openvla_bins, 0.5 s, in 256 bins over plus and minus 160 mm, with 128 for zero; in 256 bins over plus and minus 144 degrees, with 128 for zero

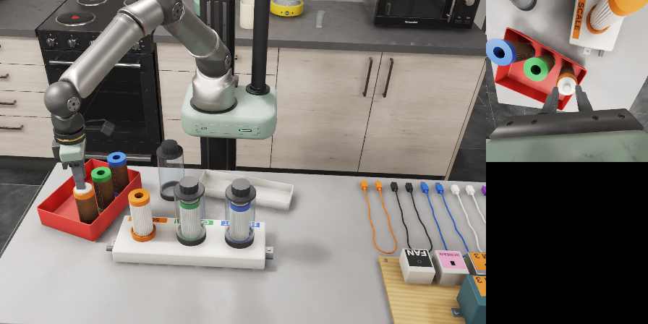R -399 42 1195, -2 80 59, 20 59 -78, 32. Base. Camera 911, 2 -81 -59

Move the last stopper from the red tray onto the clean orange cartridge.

128 136 134 128 128 128 74 128 128 128
